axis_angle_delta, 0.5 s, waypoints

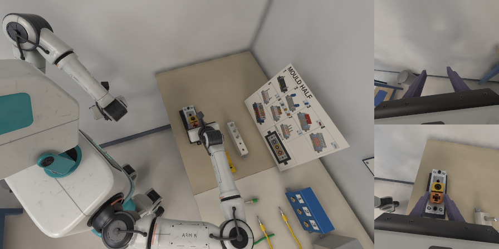R 515 -124 965, 30 53 -80, 87 -50 0, 49. L 274 227 1066, 1 73 -69, 96 -21 -20, 67. Base. Camera 205 -334 1780, 32 27 -91, 67 -75 1

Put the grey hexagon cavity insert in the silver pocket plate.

right position: 1.1 -2.8 3.3; rotation: -0.08 0.03 -1.00 7.2; gripper: 6.2
base: 0.0 0.0 0.0
